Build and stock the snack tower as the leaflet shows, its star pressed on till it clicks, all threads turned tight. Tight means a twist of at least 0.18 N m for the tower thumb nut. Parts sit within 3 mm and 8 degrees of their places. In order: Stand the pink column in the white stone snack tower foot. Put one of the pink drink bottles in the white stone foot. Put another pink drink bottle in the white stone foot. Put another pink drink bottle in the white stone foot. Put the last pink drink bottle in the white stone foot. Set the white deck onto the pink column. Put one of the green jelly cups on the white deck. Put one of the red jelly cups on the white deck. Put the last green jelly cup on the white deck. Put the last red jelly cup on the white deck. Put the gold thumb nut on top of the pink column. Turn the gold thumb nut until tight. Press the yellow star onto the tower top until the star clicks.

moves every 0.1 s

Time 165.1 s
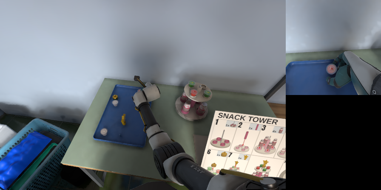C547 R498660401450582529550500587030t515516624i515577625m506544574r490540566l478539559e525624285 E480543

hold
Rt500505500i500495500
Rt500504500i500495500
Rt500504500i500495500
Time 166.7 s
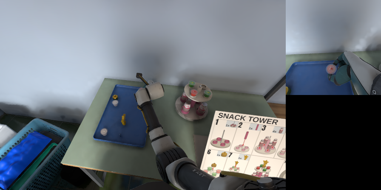C547 R502651394450582528548500588013t515527624i515564625m507544569r490540561l479540555e528626281 E480543

R520469460500496500500t501511497m500500497r500500497l500500498
R521470457500496500500m500500497l500500498
R521471455500496500500m500500497r500501497l500501498
R520471456500496500500
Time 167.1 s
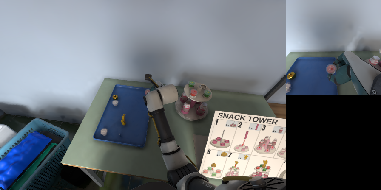C547 R511638377448582526544499590012t515527624i515565625m507544565r490540558l479540552e537633270 E480543

R520471456499496500500m500500497l500501499
R520470456499496500500
R520468458499496500500m500501498r500501499l500501499
R520466462500495500500
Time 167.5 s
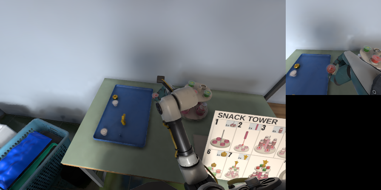C547 R519625360447582522539500592013t515527624i515565625m507545562r490541557l478542551e551635262 E480543

R519466473500493500500
R517468484499492500500r499502499
R517471499499491500500
R517476513500490500500
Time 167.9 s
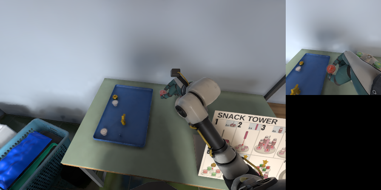C547 R526613356445582516528500596013t515527624i515565625m507545562r490543556l478542551e580624267 E480543

R518479521500489500500
R523480527499488500500
R530479534499486500500
R538479537500487500500
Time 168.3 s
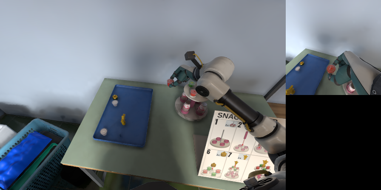C547 R536606368444583504509502600013t515527624i515565625m507545562r490543556l478542551e605596276 E480543

R543480535501488501500
R547483528501490501500
R551485523501491501500
R553490516501493500500
